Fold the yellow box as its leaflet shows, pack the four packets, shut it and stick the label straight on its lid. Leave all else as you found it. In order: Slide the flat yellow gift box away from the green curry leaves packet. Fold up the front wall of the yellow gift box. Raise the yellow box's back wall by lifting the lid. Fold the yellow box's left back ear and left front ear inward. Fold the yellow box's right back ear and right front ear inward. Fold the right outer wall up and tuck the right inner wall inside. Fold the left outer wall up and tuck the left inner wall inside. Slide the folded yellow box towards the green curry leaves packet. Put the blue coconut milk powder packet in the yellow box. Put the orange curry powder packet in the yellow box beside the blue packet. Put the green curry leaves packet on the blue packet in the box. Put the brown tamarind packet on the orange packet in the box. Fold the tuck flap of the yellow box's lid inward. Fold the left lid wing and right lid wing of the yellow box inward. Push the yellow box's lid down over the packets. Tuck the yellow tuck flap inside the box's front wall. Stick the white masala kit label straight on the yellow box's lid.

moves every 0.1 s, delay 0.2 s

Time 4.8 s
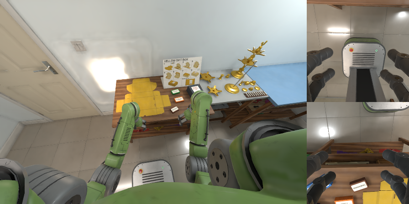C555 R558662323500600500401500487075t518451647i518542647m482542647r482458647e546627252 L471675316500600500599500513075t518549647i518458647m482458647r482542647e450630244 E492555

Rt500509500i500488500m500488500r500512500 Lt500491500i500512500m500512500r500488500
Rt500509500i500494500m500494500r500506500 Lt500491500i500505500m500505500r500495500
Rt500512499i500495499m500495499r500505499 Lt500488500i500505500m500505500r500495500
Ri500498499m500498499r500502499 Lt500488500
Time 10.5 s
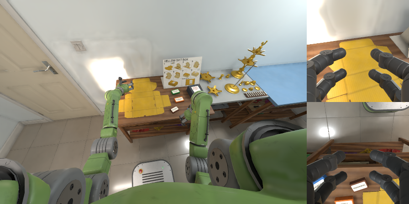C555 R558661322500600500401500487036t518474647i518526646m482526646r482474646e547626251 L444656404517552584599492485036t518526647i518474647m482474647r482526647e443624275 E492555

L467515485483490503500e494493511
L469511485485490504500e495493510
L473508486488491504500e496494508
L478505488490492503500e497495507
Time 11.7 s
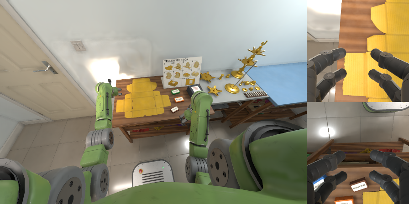C555 R558661322500600500401500487036t518474647i518526646m482526646r482474646e547626251 L419667392493582556599500513036t518526647i518474647m482474647r482526647e439619281 E492555

R501500499500499499500
R504501499500496497500
R508502500499493495500
R513503500499490493500
R517504501498487491500
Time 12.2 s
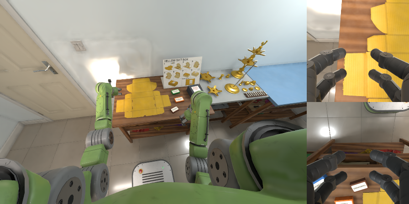C555 R560662322504600499402504481036t518474647i518526646m482526646r482474646e547626251 L419667392493582556599500513036t518526647i518474647m482474647r482526647e439619281 E492555

R520504502498484489500
R523504504497480487500
R526503505495477485500e500499503
R529501508494474483500e500497502 Le500498501
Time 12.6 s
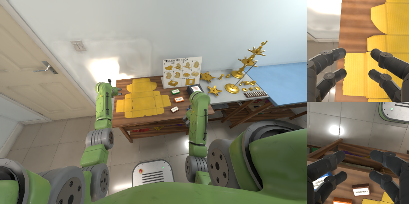C555 R567664323517599498409515463036t518474647i518526646m482526646r482474646e547627252 L419667392493582556599500513036t518526647i518474647m482474647r482526647e439619281 E492555

R530498511493471481500e500499503
R530496515491469479500e500500503 Le500502501
R530494519489466478500e500501503
R529491523488463476500e500501502
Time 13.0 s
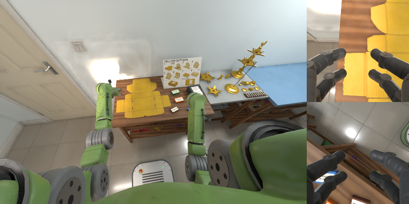C555 R580665328542591500437529428036t518474647i518526646m482526646r482474646e547627253 L419668392493582556599500513036t518526647i518474647m482474647r482526647e439620281 E492555

R526487529485461474500e499500502 Le500500501
R521484534483460472500e499501503
R515482539482459470500e499501503 Le500502501
R507481543480458468500e499501502
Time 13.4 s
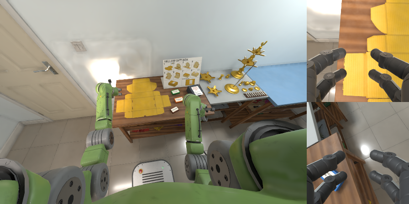C555 R593660339568573513494523403036t518474647i518526646m482526646r482474646e547627255 L419668392493582557599500513036t518526647i518474647m482474647r482526647e439620281 E492555

R497480548478457466500e499500503 Le500501501
R487481551478457463500e499500503 Le500502501
R476481553478457461500 Le500497499
R465482553479457459500
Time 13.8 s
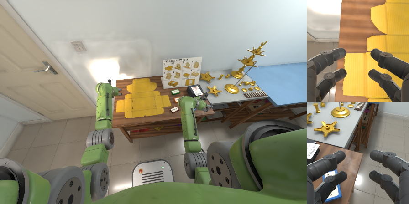C555 R595651359579545540553480418036t518474647i518526646m482526646r482474646e546627257 L419668392493582557599500513036t518526647i518474647m482474647r482526647e439621281 E492555

R455483552481458457500
R447483549485460456500
R439482546489461456500
R433481542494463456500
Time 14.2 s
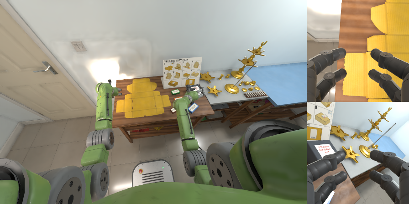C555 R579643383563519575558424470036t518474647i518526646m482526646r482474646e546627259 L419668392493582556599500513036t518526647i518474647m482474647r482526647e439621281 E492555

R429481537497464457500
R428482532499465460500
R430487526500467462500
R434494520499468463500
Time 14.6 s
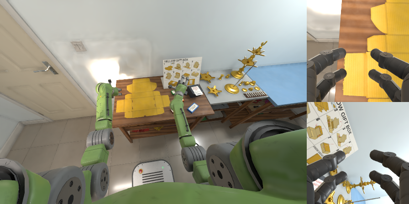C555 R550635402522499598508400497036t518474647i518526646m482526646r482474646e545627265 L419668392493582556599500513036t518526647i518474647m482474647r482526647e440621281 E492555

R441503515497470465500e499497523
R451512511495473467500e499499523 Le500498500
R461521507492476467500e499498523
R472526504490479467500e499495523
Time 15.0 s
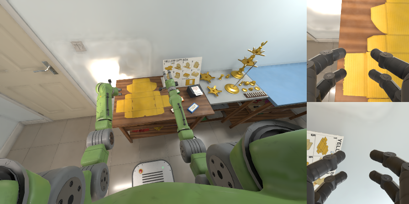C555 R522634411478502598458410492036t518474647i518526646m482526646r482474646e544626274 L419667392493582556599500513036t518526647i518474647m482474647r482526647e440620281 E492555

R485532501489483469500e499496522 Le500500502
R496532500488486470500
R505531498487489471500
R512529497486491473500
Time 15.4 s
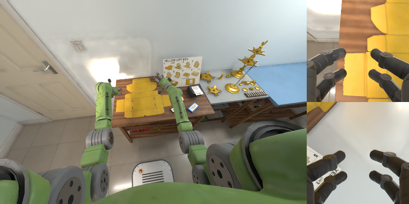C555 R511646412459531586424436487036t518474647i518526646m482526646r482474646e544623282 L419666392493582557599500513036t518526647i518474647m482474647r482526647e440619281 E492555

R518525496487493475500
R523521495488495477500
R525517494488497479500
R524512495490499482500
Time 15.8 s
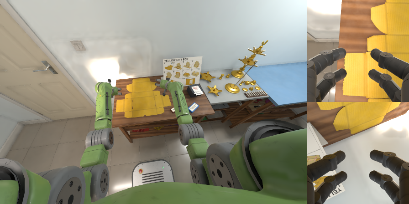C555 R517659411467561572407467485036t518474647i518526646m482526646r482474646e544618289 L419666392493582557599500513036t518526647i518474647m482474647r482526647e440619280 E492555

R523509495491500484500
R521506495492500486500
R518504495494500489500
R513502496496500492500
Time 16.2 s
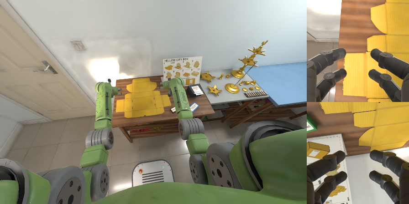C555 R529666408486578561401492487036t518474647i518526646m482526646r482474646e543614293 L419666392493582556599500513036t518526647i518474647m482474647r482526647e440619280 E492555

R509501497497500495500
hold
hold
R500499499500500499500
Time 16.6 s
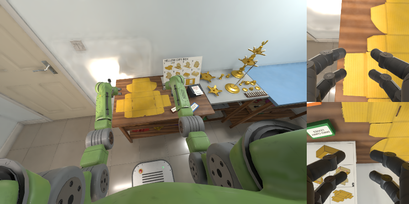C555 R533666407492582557401499487036t518474647i518526646m482526646r482474646e543613294 L419666392493582556599500513036t518526647i518474647m482474647r482526647e440619280 E492555

hold
hold
R500501499 L500501499
R500506499e500506502 L500506499e500506501
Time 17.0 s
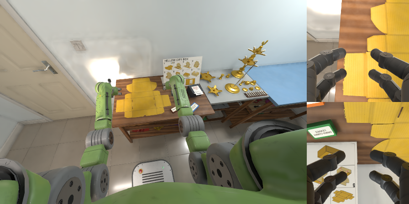C555 R533666407493582557401500487036t518474647i518526646m482526646r482474646e543613294 L419666392493582556599500513036t518526647i518474647m482474647r482526647e440619280 E492555

R500513498e500514502 L500513498e500514501
R500520498e500520501 L501520498e500520501
R500524499e500522502 L500524499e500522501
R500526499e500523502 L500526499e500523501
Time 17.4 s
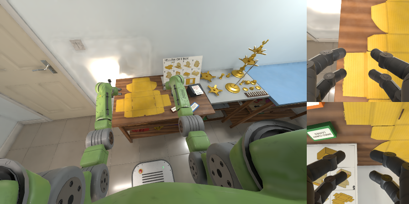C555 R533667407493582557401500487036t518474647i518526646m482526646r482474646e543613294 L419667392493582557599500513036t518526647i518474647m482474647r482526647e440619280 E492555

R500524499e500523502 L500524499e500523501
R500522499e500522502 L501522499e500522501
R500519499e500521502 L501520499e500521501
R500519499e500521502 L500519499e500521501
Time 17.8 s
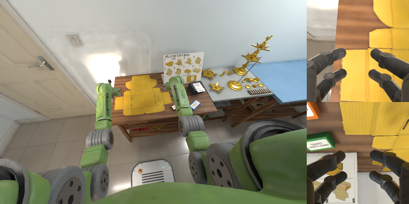C555 R533668407493582557401500487036t518474647i518526646m482526646r482474646e543615294 L419668392493582556599500513036t518526647i518474647m482474647r482526647e440621280 E492555

R500520499e500521502 L500520499e500521501
R500521499e500521502 L500521499e500521501
R500517499e500520502 L500518499e500520501
R500510499e500516502 L500510499e500516501
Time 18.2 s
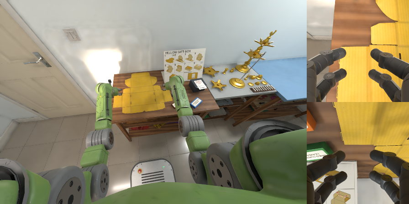C555 R533668407492582557401500487036t518474647i518526646m482526646r482474646e543615294 L419668392493582557599500513036t518526647i518474647m482474647r482526647e440621280 E492555

hold
L500499499
hold
hold
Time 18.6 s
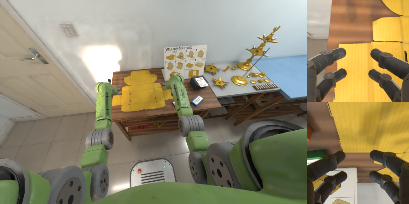C555 R533666407492582557401500487036t518474647i518526646m482526646r482474646e543613294 L419666392493582557599500513036t518526647i518474647m482474647r482526647e440619280 E492555

hold
R497504517 L497503517
R493507535 L493506535501500500500
R491508545 L491508545
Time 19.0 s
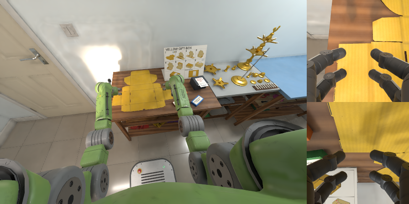C555 R533667408493582557401500487036t518474647i518526646m482526646r482474646e543612297 L419667393493582556599500513036t518526647i518474647m482474647r482526647e439618283 E492555

R491510544 L491510544
R492511533 L493511534
R494513519 L496514520
R497514505e497499515 L499515505e497487515
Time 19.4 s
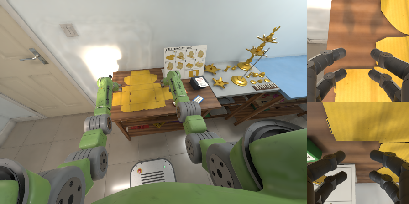C555 R530671426492582556401500486036t518474647i518526646m482526646r482474646e541602316 L416671410493582557599500513036t518526647i518474647m482474647r482526647e436606301 E492555

R498512496e499504505 L500512496e500500505
R496508490e498509496 L501509491
R493504487e497512490 L500504489
R490504484 L496504484e500514487
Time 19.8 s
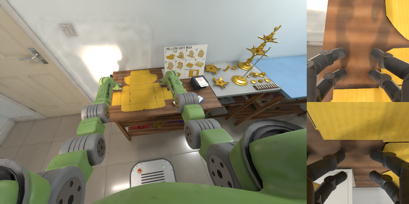C555 R528676429492582557401500487035t518474647i518525646m482526646r482474646e540602319 L415676414493582557599500513036t518526647i518474647m482474646r482526646e435604304 E492555

R487504481 L490504481m500499500
R485503479499501500500i500503501 L486504480
R484503478 L484504479
R484503479 L484504479
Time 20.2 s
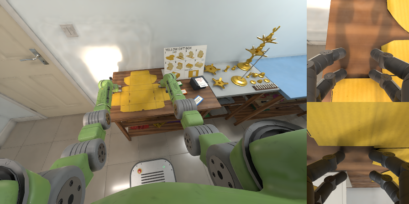C555 R523677423493582557401500487034t518474647i518524646m482526646r482474646e537610311 L412677409493581558599500513036t518526647i518474647m482475646r482526646e434612297 E492555

R485503479i500504501 L485504479
R488503476i500505502 L489504476499500501500m500498501
R493503473 L493504473
R496503471i500505502 L496504470
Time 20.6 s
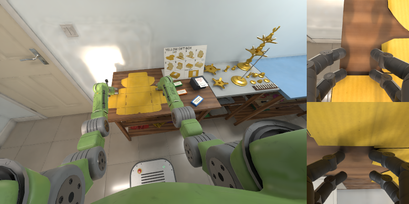C555 R517677414493582557401500488034t518474647i518524646m482526646r482474646e536615303 L406677400493581558599500513036t518526647i518474647m482474646r482526646e433617289 E492555

R498504470i500505501 L498504469
R499504469i500505501 L498504469m500501500
R499504471 L498504471
R500504481 L500504481
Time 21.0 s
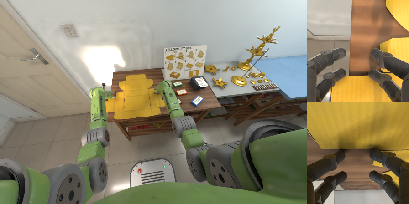C555 R515677404493582557401500488036t518474647i518526647m482526646r482474646e537620291 L405677389493581558599500513036t518526647i518474647m482473647r482525646e434623279 E492555

Lr500501501
Ri500503501 L500503498
Ri500502501
R500501500 L500500499
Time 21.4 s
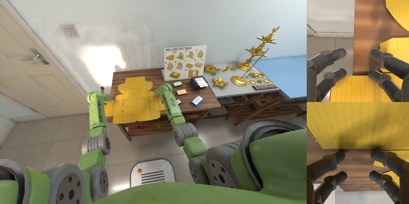C555 R515677399492582557401499488037t518474647i518527647m482526646r482474646e537622288 L404677384492581558599500513036t518526647i518474647m482474647r482525646e435625275 E492555

R500485503 L499484503r500502502
R499469507 L499469508r500503501
R500472506501500500500i500499499 L499472507r500501500
R501488501i500498499 L501488501r500499499
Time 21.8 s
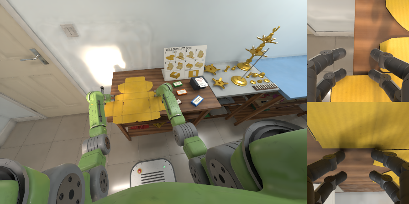C555 R515671399493582557401500488039t518474647i518529648m482526646r482474646e537620288 L404671385492582557599500513036t518526647i518474647m482474647r482527648e435622276 E492555

R501498499i500498499
hold
Ri500499500
hold
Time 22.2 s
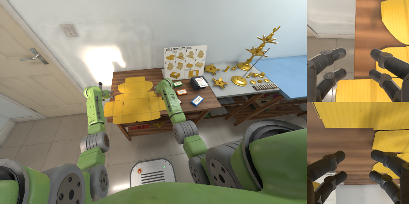C555 R515668400493582557401500487037t518474647i518527647m482526646r482474646e537619289 L404668386492582557599500513036t518526647i518474647m482474647r482526647e434621277 E492555

hold
R501500499
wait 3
B499504500
B495516499
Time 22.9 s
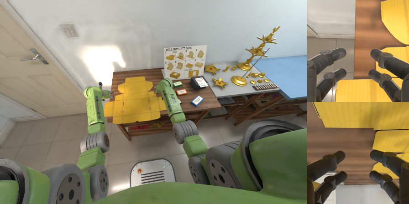C555 R515669400493582557401500487036t518474647i518526647m482526646r482474646e537619289 L404668386492582557599500513036t518526647i518474647m482474647r482526647e435621277 E492555

B490530498
L496500497 B487539498
B487538498
B491529499
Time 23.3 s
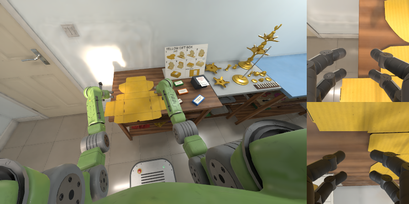C555 R514669400492582557401499487036t518474647i518526647m482526646r482474646e535619288 L403668385492582557599501513036t518526647i518474647m482474647r482526647e433621275 E492555

hold
hold
hold
L505498501
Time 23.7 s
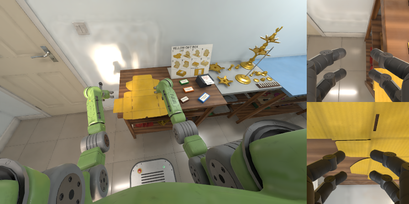C554 R517668402494582557401501488036t518474647i518526647m482526646r482474646e542619292 L406669387493582557599499513036t518526647i518474647m482474647r482526647e439621279 E492555

hold
hold
hold
hold
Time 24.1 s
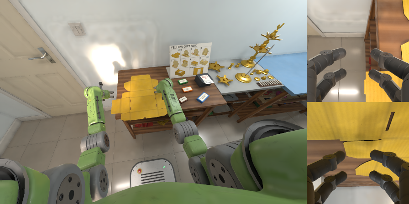C555 R514669400492582557401500487036t518474647i518526647m482526646r482474646e536619288 L403668385492582557599501513036t518526647i518474647m482474647r482526647e433621276 E492555

hold
hold
R492500481499507508500t500496500i500503500m500504500r500496500 L504496490497499490500t500503500i500497500m500497500r500503500
R481499462499515515500t500494500i500506500m500506500r500494500 L505492481494498479500t500506500i500494500m500494500r500506500
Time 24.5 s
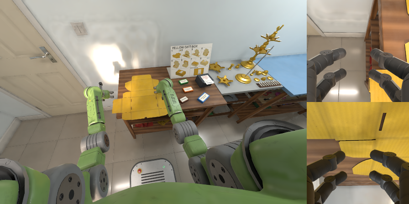C555 R515669400493582557401500487036t518474647i518526647m482526646r482474646e537619289 L404668386492582557599500513036t518526647i518474647m482474647r482526647e435621277 E492555

R477499452499518518500 L505490476493498474500
R476499453499518519500 L506490476492498474500
R477501455498518519500 L507492477492498474500
R478502456498518519500 L507492478492498474500i500499500
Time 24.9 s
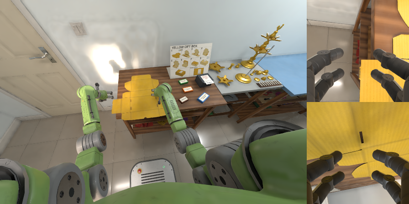C555 R508668386488581558402480508047t518468647i518531647m482531647r482469647e539623273 L407666378515585550595473517046t518531647i518469647m482469647r482531647e429617277 E492555

R478502456498518519500 L507492479492498473500
R477501455498518520500 L507491478492498473500
R477500455499518519500 L506491477492498474500
R478501454499518519500 L507492476492498474500
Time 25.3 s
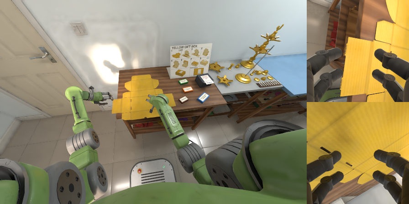C555 R497669367482578560417455533048t518468647i518532647m482532647r482468647e542625257 L411663369545579542578442525048t518532647i518468647m482468647r482532647e422612277 E492555

R478501455499517519500 L507493477492498474500
R478501456498517519500 L508493478492498474500
R478502456498518519500e510499490 L508493478492498474500e486499500
R479504458499517518500e518502489 L508494479493498476500e489506498
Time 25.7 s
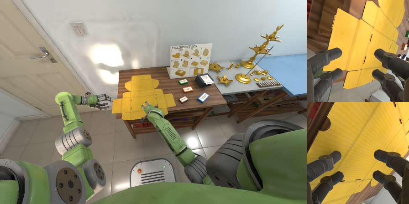C555 R486669346477572565448434554048t518468647i518532647m482532647r482468647e550625246 L415659359573558535547419536048t518532647i518468647m482468647r482532647e416608278 E492555

R483510466502513516500e511502495 L505496486495499485500e493505499
R489518476505509514500
R495529488509505511500
R499533496512502507500
